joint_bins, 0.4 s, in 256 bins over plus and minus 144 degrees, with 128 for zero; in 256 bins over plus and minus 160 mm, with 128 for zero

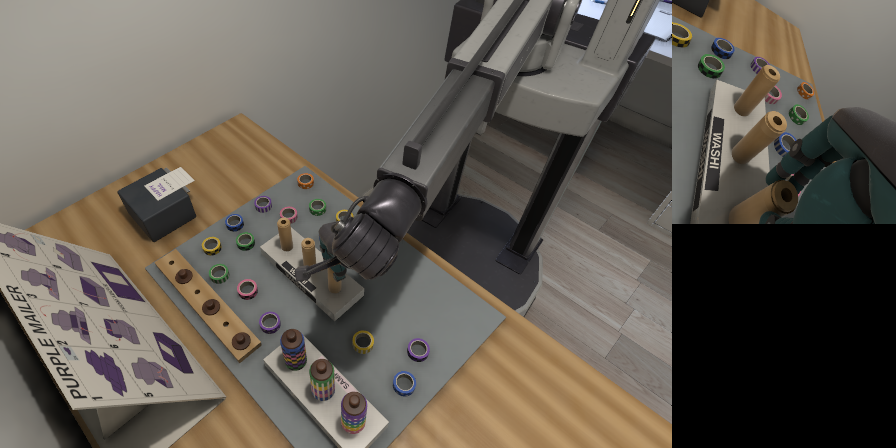R joints -7 87 250 -28 -113 129, 718 -3 109, 0 -1 -100, -59 -80 1, 18, tips 14 31 122, 24 64 123, 6 64 123, -8 29 65, -16 31 56. Torso joints 701. Base. Camera 1087 303 805, -49 -41 -77, -62 78 -1

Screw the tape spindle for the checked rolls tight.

128 128 124 127 129 126 52 127 118 131 129 133 130 128 134 130 128 128 129 128 128 127 128 128 128 128
